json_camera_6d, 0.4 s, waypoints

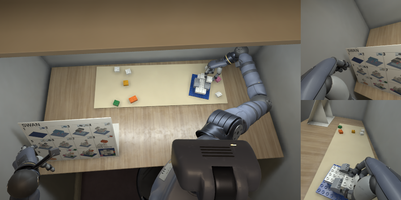R 362 -133 1133, -12 73 67, -97 -22 7, 14, tips 16 27 124, 16 67 125, 7 44 63, -10 43 56, -22 42 51. L -415 225 718, -2 37 93, 74 63 -24, 96, tips 15 12 123, 21 -106 124, 4 -106 125, -13 -107 122, -28 -104 102. Camera 1098, 2 -37 -93
{"right": {"position": [0.362, -0.133, 1.133], "rotation": [-0.200, 0.648, -0.735, -0.972, -0.224, 0.067], "gripper": 0.014, "thumb": [0.016, 0.027, 0.124], "index": [0.016, 0.067, 0.125], "middle": [0.007, 0.044, 0.063], "ring": [-0.010, 0.043, 0.056], "little": [-0.022, 0.042, 0.051]}, "left": {"position": [-0.415, 0.225, 0.718], "rotation": [0.675, -0.680, 0.286, 0.737, 0.632, -0.240], "gripper": 0.096, "thumb": [0.015, 0.012, 0.123], "index": [0.021, -0.106, 0.124], "middle": [0.004, -0.106, 0.125], "ring": [-0.013, -0.107, 0.122], "little": [-0.028, -0.104, 0.102]}}

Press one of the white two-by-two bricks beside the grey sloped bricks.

{"right": {"position": [0.362, -0.129, 1.145], "rotation": [-0.208, 0.659, -0.723, -0.970, -0.233, 0.067], "gripper": 0.000, "thumb": [0.018, 0.048, 0.118], "index": [0.018, 0.047, 0.119], "middle": [0.007, 0.045, 0.063], "ring": [-0.010, 0.043, 0.056], "little": [-0.022, 0.042, 0.050]}, "left": {"position": [-0.415, 0.225, 0.718], "rotation": [0.675, -0.680, 0.286, 0.737, 0.632, -0.240], "gripper": 0.096, "thumb": [0.015, 0.012, 0.123], "index": [0.021, -0.106, 0.124], "middle": [0.004, -0.106, 0.125], "ring": [-0.013, -0.107, 0.122], "little": [-0.028, -0.104, 0.102]}}
